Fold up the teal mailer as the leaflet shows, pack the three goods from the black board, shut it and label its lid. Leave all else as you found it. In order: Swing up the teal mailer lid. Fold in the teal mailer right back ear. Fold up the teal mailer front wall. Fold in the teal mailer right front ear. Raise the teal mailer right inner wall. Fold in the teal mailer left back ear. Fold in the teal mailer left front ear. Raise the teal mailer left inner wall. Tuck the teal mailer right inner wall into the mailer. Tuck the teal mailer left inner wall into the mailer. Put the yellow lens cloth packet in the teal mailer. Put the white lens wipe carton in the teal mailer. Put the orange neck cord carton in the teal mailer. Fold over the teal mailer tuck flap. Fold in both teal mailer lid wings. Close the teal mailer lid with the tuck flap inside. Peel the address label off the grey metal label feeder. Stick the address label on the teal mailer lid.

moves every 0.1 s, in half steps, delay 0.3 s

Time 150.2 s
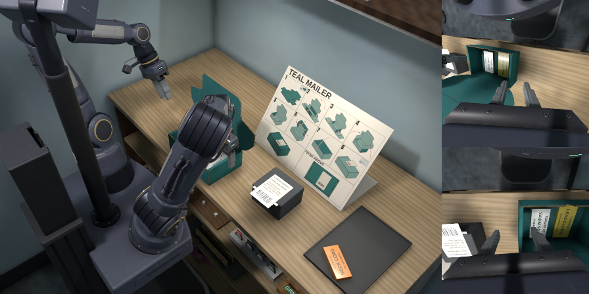C545 R504734468507599508428500570064e487635397 L451716531534591476441541570034e372634502

R594500407499464498500
R599502408499462498500
R601502407499460498500
R602502408497460499500
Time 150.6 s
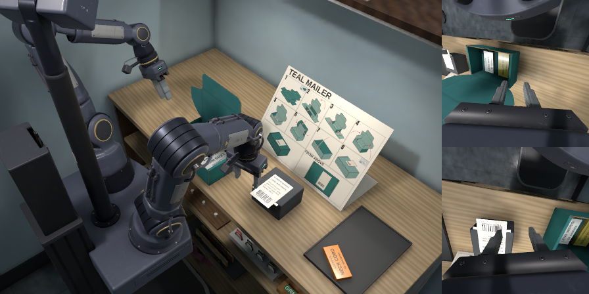C545 R523733445506599510415500553057e477635388 L451716531534591476441541570034e372634502

R600502409497460499500
R600502409499460498500
R598502409499462498500
R599502408499460498500
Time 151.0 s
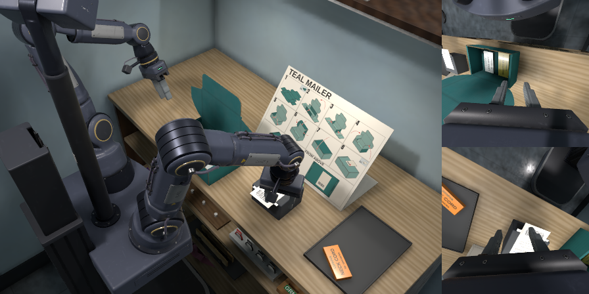C545 R546733425502599510403500526057e483636389 L451716531534591476441541570034e372634502

R597502412499460498500
R592500418499462498500
R576500431500470500500
R542500459500482500500
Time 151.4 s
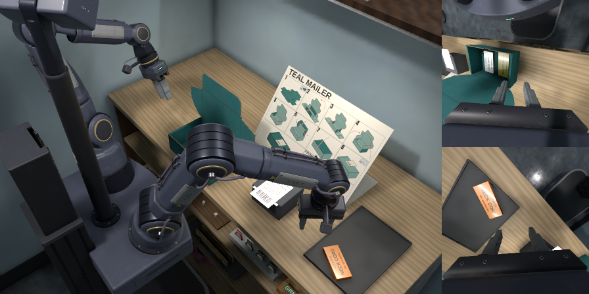C545 R567734405499599511400500497057e497642390 L451716531534591476441541570034e372634502

R516500484501492497500
R504498495
hold
hold
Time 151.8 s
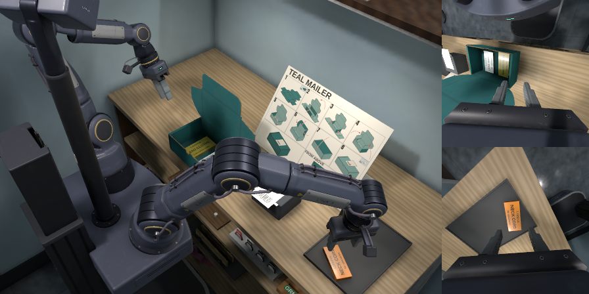C545 R579734395498599511402500481057e507648389 L451716531534591476441541570034e372634502

R501558502e522518492
R502610503e542536491
R501598502498500501500
R500554500
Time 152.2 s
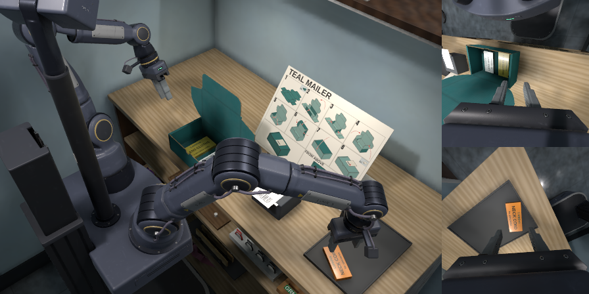C545 R579739395499599511402501481057e509649388 L451716531534591476441541570034e372634502

R497530499
R497518499502500499497
R497508499
R497502499500500500500
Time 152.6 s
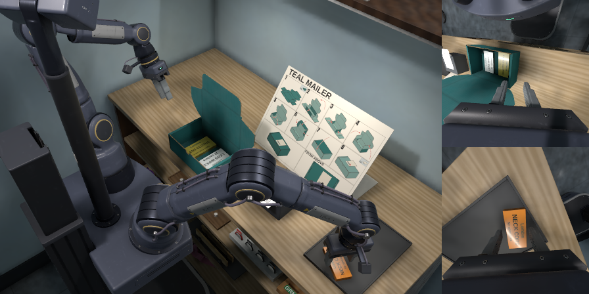C545 R580755395498599510402500481057e515655388 L451716531534591476441541570034e372634502

R498498501
hold
R497498499500500500497
R497498499
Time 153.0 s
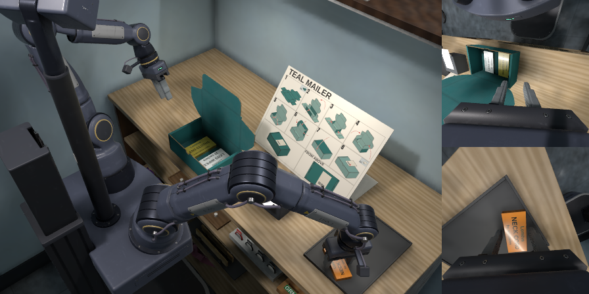C545 R580756395498599510402500481054e515655387 L451716531534591476441541570034e372634502

R497498499499500498497
hold
R499498498500500500497
R499498498
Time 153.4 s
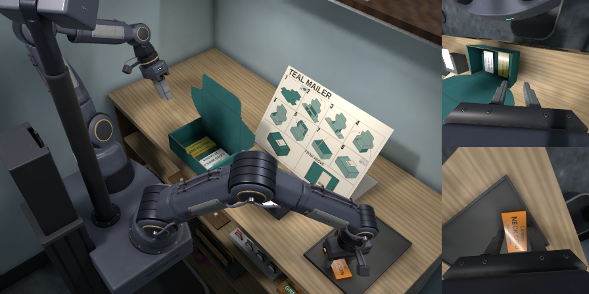C545 R580756395498599510402500481048e515655387 L451716531534591476441541570034e372634502

R498498501500500500497
hold
R497498499
hold
